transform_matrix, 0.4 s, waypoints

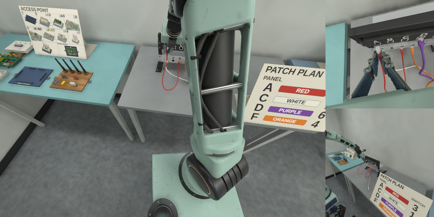R 642 68 199, 52 8 -85, -3 -99 -11, 12. Base. Camera -11 131 640, 53 -3 -85, -6 -100 0
matrix: 0.855 -0.031 0.517 0.642 -0.082 -0.994 0.077 0.068 0.512 -0.108 -0.852 0.199; gripper: 0.012
base: 0.000 0.000 0.000

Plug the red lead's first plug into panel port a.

matrix: 0.842 -0.028 0.539 0.649 -0.081 -0.994 0.075 0.068 0.534 -0.107 -0.839 0.194; gripper: 0.000
